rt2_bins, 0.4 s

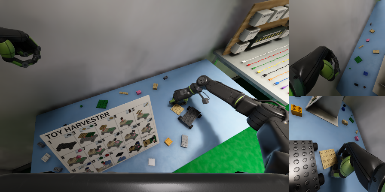R 493 -216 768, -1 0 -100, -3 100 0, 22, tips 16 21 106, 17 72 108, 6 44 74, -10 40 66, -21 39 60. L 403 360 1173, -1 -1 -100, -99 17 1, 0, tips 17 -40 106, 19 -51 107, 6 -44 68, -10 -41 60, -22 -41 54. Base. Head 0 54. Camera 96 1 1416, 59 0 -81, 0 -100 0

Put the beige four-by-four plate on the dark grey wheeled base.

0 128 128 116 128 128 128 196 128 128 128 128 128 128 128 128 128 128 128 128 128 128 128 128 128 128 128 128 128 255 128 128 128 128 128 128 128 128 128 128 128 128 128 128 128 128 128 128 128 128
